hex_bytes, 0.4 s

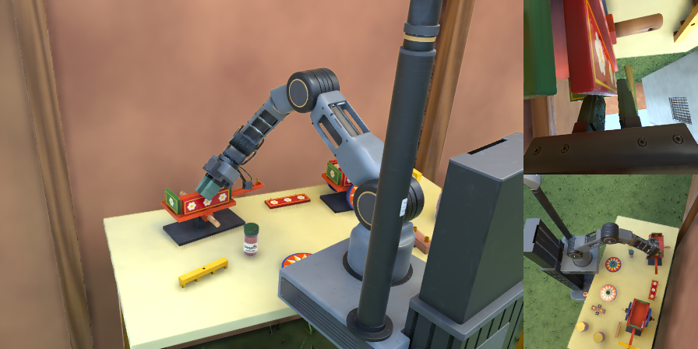R -136 683 1268, -58 70 -41, 58 0 -82, 19. Base. Camera 1585, 2 44 90, 100 -4 0

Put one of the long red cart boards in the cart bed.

74D7FE7537FE81B805CD6800800800
